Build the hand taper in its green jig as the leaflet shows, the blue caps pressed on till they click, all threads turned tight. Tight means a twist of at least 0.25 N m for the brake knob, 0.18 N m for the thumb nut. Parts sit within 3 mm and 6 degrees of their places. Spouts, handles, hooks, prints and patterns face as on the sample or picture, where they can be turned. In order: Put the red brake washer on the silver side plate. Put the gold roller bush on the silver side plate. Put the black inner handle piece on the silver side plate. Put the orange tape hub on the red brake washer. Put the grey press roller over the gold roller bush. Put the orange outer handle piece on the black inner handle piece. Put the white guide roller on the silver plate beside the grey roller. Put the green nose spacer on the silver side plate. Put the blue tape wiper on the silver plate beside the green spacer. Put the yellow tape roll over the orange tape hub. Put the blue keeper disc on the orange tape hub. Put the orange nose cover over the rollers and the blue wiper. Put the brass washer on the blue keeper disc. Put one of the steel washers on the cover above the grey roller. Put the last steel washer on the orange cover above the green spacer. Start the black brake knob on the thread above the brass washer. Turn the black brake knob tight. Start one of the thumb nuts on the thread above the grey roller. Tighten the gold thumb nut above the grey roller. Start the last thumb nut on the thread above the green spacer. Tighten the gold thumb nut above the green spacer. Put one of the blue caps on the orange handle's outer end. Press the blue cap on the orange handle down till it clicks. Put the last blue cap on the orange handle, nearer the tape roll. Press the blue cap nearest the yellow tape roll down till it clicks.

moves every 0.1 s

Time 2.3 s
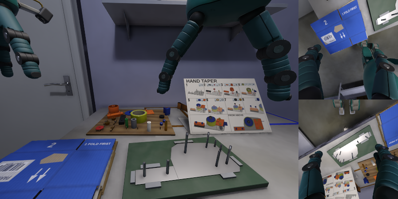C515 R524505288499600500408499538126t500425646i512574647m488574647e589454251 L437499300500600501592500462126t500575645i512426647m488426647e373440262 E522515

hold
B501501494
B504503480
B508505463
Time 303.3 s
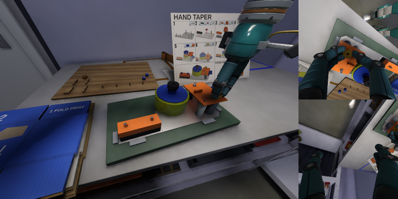C540 R582494255525594523433500574126t500425646i512574647m488574647e619440189 L546539310495600496420494440015t500517645i512486647m488485646e475469313 E528540

L500500500500550500500t500486495i500511496m500508497
L500500500500540500500i500510496
L501500500500525501500
L501500500500511500500
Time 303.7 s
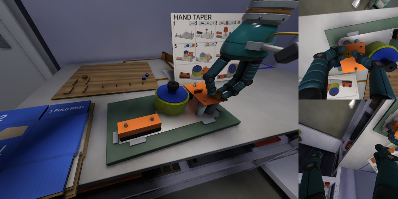C540 R582494255525594523433500574126t500425646i512574647m488574647e619440189 L546539310494600500400494494015t500518645i512485647m488485646e476469312 E528540

L500500500500503500500
L500500500
hold
Lt500493498i500505499m500504499
Lt500501500i500501500m500501500
L500500500500499500500t500501500i500499500m500499500
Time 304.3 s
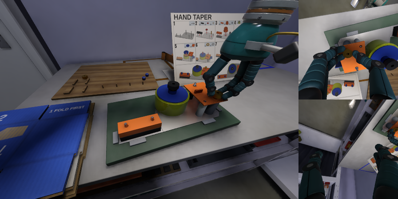C540 R582494255525594523433500574126t500425646i512574647m488574647e619440189 L546539310494600500400494497017t500519646i512485647m488485646e476469312 E528540

L500501500500498500500t500502500i500497500m500497500
L500500500500493500500t500503500i500496500m500496500
L500500500500484500500m500496500
L500499500500472500500i500497500
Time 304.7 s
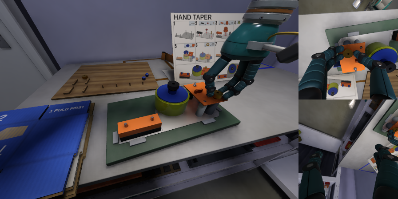C540 R582494255525594523433500574126t500425646i512574647m488574647e619440189 L546539310494600500401494489023t500522646i512482647m488482646e476469312 E528540

L499499500500458500500i500497500m500498500
L499498501500449499500
L499499501500445499500m500499500
L500499500499443500500
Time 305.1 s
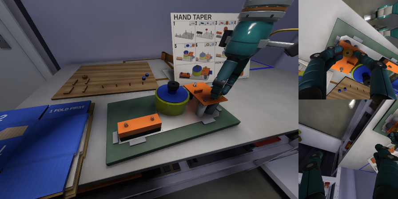C540 R582494255525594523433500574126t500425646i512574647m488574647e619440189 L546539310497600496435495424027t500523646i512478647m488479646e474469314 E528540

L500500500499442500500m500499500
L499500500500443499500
L499500500500443499500
L499500500500443500500
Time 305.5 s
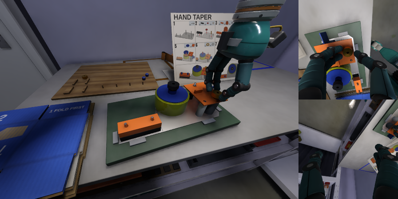C540 R582494255525594523433500574126t500425646i512574647m488574647e619440189 L546539310502600495504495400027t500523646i512478647m488478646e470470315 E528540

L499500500499443500500
L500500499499443500500
L500500499500443500500
L499500500500442500500
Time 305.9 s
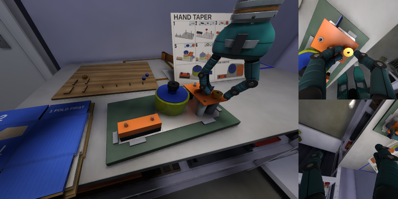C540 R582494255525594523433500574126t500425646i512574647m488574647e619440189 L546539310506600498584494446027t500523646i512478647m488478646e468469316 E528540

L499500500500442499500
L500500499500443499500
L501500499500443500500
L501500499499443500500
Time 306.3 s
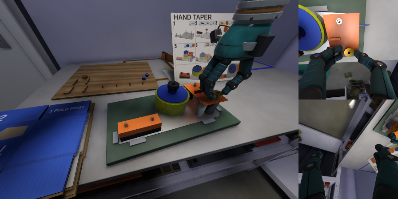C540 R582494255525594523433500574126t500425646i512574647m488574647e619440189 L546538310507600504598492517027t500523646i512478647m488478646e468469316 E528540

L500500500499443500500
L500500500500442500500
L501500500500442500500e508498497
L501500500500443499500
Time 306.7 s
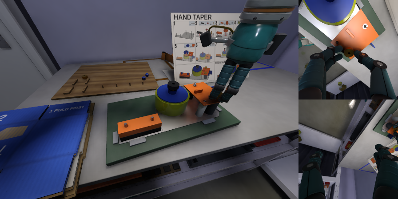C540 R582494255525594523433500574126t500425646i512574647m488574647e619440189 L546538310503600508551492585028t500523646i512478647m488478646e471469315 E528540

L500500500500443499500
L501500500500443500500
L501501500499442500500
L500501501499443499500
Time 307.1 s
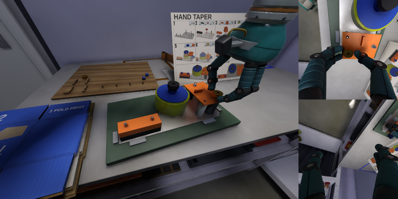C540 R582494255525594523433500574126t500425646i512574647m488574647e619439189 L546538310497600507459492591027t500523646i512478647m488478646e474470313 E528540

L500501501500444499500
L500502501500450500500
L500502500500461500500
L500501500500475500500
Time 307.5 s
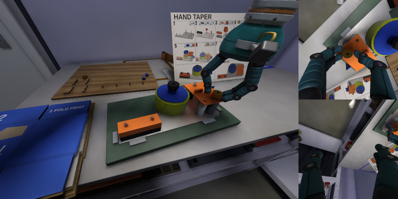C540 R582494255525594523433500574126t500425646i512574647m488574647e619439189 L546539310494600503409493541027t500523646i512478647m488478646e475472313 E528540

L500500500500489500500
hold
hold
Lt500495499i500505499m500504500
Lt500494499i500506499
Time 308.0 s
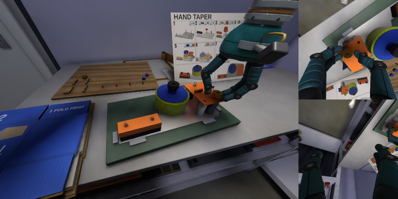C540 R582494255525594523433500574126t500425646i512574647m488574647e619439189 L546539310494600503405493532026t500522646i512479647m488479646e475472312 E528540

Lt500494500i500506500m500504500
Lt500495500i500505500m500505500
Lt500501500i500505500m500499500
Lt500493497i500505498m500505498
Lt500480491i500514494m500515494
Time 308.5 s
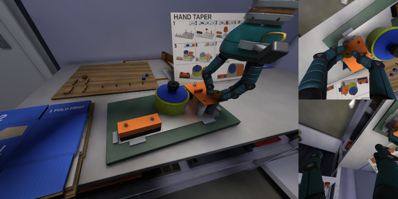C540 R582494255525594523433500574126t500425646i512574647m488574647e619439189 L546539310494600503406493532016t500517645i512485647m488482646e475472313 E528540

Lt500475488i500518492m500519493
L500499500500501500500
L501499500500511500500i500518492m500518493
L501499500500523500500t500477488
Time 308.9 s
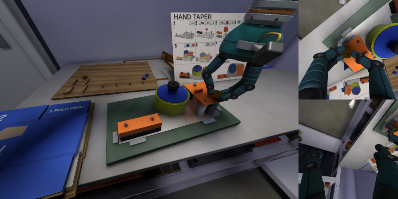C540 R582494255525594523433500574126t500425646i512574647m488574647e619439189 L546539310494600503408493538014t500516645i512486646m488484646e475472313 E528540

L501499500500536500500t500476488i500519492
L500500500500547500500t500475487m500519492
L500500500501553500500i500520491
L500499499501555501500t500474487m500520492
